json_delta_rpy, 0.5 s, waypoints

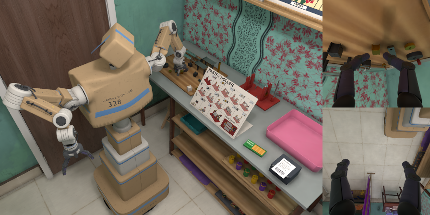R 273 -384 229, 0 0 -100, 0 100 0, 126, tips 0 -74 146, 0 74 147. L -193 676 53, -38 46 -80, -77 -63 0, 31, tips 0 24 146, 0 -24 146. Base. Camera 1136 -502 1345, -58 42 -69, 60 80 -2

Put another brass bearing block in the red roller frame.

{"right": {"position": {"x": 0.0, "y": 0.7, "z": 0.3}, "rotation": {"roll": -0.1, "pitch": 0.0, "yaw": 0.0}}, "left": {"position": {"x": -11.8, "y": 15.9, "z": -26.4}, "rotation": {"roll": -0.1, "pitch": 0.0, "yaw": -0.5}, "thumb": {"thumb_x": 0.0, "thumb_y": 0.2, "thumb_z": 0.1}, "index": {"index_x": 0.0, "index_y": -0.3, "index_z": 0.1}}, "base": {"forward": 0.1, "left": 0.0, "turn_left": 0.0}}
